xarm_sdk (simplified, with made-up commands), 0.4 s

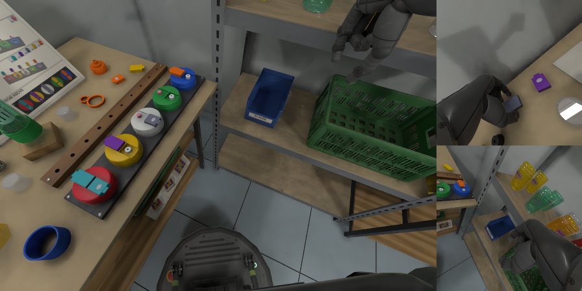R 398 -247 1049, 0 0 -100, 100 1 0, 24, tips 15 20 124, 15 74 126, 6 43 74, -10 40 66, -21 39 59. L 329 819 815, 0 0 -100, -58 -81 0, 23, tips 15 -21 125, 15 -74 126, 6 -43 74, -10 -40 66, -22 -39 59. Base. Camera 157 -7 1232, 50 -7 -86, -10 -99 2
right.set_servo_cartesian([398.0, -246.6, 1049.0, 179.9, 0.3, 90.5])
right.set_gripper_position(211)
right.move_thumb(14.8, 19.9, 124.4)
right.move_index(15.0, 74.1, 125.8)
right.move_middle(6.4, 43.3, 74.4)
right.move_ring(-9.8, 40.5, 65.7)
right.move_little(-21.5, 39.2, 59.5)
left.set_servo_cartesian([328.6, 818.9, 815.3, 180.0, -0.2, -35.5])
left.set_gripper_position(202)
left.move_thumb(15.4, -20.5, 124.6)
left.move_index(15.5, -73.6, 125.9)
left.move_middle(6.1, -43.2, 74.1)
left.move_ring(-9.6, -40.1, 66.3)
left.move_little(-21.5, -38.9, 59.4)
base.move(0.0, 0.0, 0.0)

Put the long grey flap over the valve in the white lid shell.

right.set_servo_cartesian([398.0, -246.7, 1048.9, 179.9, 0.2, 90.5])
right.set_gripper_position(210)
right.move_thumb(14.7, 20.0, 124.4)
right.move_index(14.9, 73.8, 125.8)
right.move_middle(6.3, 43.3, 74.5)
right.move_ring(-9.8, 40.6, 65.3)
right.move_little(-21.1, 39.3, 59.1)
left.set_servo_cartesian([327.7, 818.8, 814.8, 179.9, -0.2, -35.5])
left.set_gripper_position(119)
left.move_thumb(15.4, -26.6, 124.6)
left.move_index(15.5, -66.6, 125.9)
left.move_middle(6.0, -43.2, 74.2)
left.move_ring(-9.6, -40.1, 66.4)
left.move_little(-21.3, -38.9, 59.4)
base.move(-0.2, 0.0, 0.0)
